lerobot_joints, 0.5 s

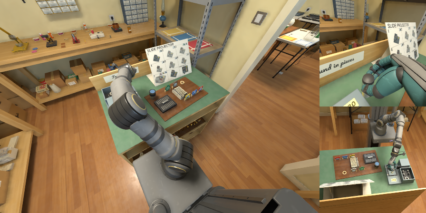R joints -44 40 -59 86 20 24 68, 661 -17 181, 53 25 -81, 44 -90 2, 19, tips 13 23 104, 20 55 105, 5 54 105. Torso joints 536. Base. Camera 5 121 641, 53 -31 -79, -51 -86 0
{"j1.pos": -44.5, "j2.pos": 40.1, "j3.pos": -59.0, "j4.pos": 86.4, "j5.pos": 20.2, "j6.pos": 24.1, "j7.pos": 68.4, "grip.pos": 24, "thumb_x.pos": 13.1, "thumb_y.pos": 22.7, "thumb_z.pos": 104.2, "index_x.pos": 20.5, "index_y.pos": 54.9, "index_z.pos": 105.1, "middle_x.pos": 5.2, "middle_y.pos": 54.4, "middle_z.pos": 104.9, "t1.pos": 535.8, "forward.pos": 0.0, "left.pos": 0.0, "turn_left.pos": 0.0}

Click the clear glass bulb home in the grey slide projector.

{"j1.pos": -50.0, "j2.pos": 54.0, "j3.pos": -60.6, "j4.pos": 67.8, "j5.pos": 20.1, "j6.pos": 35.6, "j7.pos": 82.4, "grip.pos": 6, "thumb_x.pos": 13.8, "thumb_y.pos": 38.1, "thumb_z.pos": 100.0, "index_x.pos": 19.2, "index_y.pos": 47.6, "index_z.pos": 103.2, "middle_x.pos": 5.3, "middle_y.pos": 47.4, "middle_z.pos": 102.1, "t1.pos": 535.8, "forward.pos": 0.0, "left.pos": 0.0, "turn_left.pos": 0.0}
